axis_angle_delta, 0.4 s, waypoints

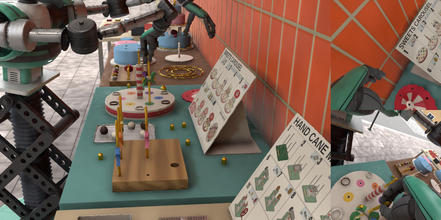R 485 89 199, 0 0 -100, -75 66 0, 0, tips 15 42 122, 22 57 125, 6 57 125, -10 40 66, -21 39 59. L 656 298 260, -1 0 -100, -98 20 1, 96, tips 15 12 123, 21 -106 124, 4 -106 125, -13 -107 122, -28 -104 102. Base. Camera 858 -1389 573, -19 91 -37, 98 20 -1

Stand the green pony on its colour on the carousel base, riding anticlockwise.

right position: 0.0 0.3 -0.2; rotation: 0.92 -0.13 0.37 0.1; gripper: 0.0; thumb: 0.0 0.4 -0.1; index: 0.0 -0.3 -0.1; middle: 0.1 -0.1 0.0; ring: 0.0 0.0 0.0; little: 0.0 0.0 0.0
left position: 0.0 0.0 0.0; rotation: 0.80 0.51 0.32 0.5
base: 0.0 0.0 -0.1
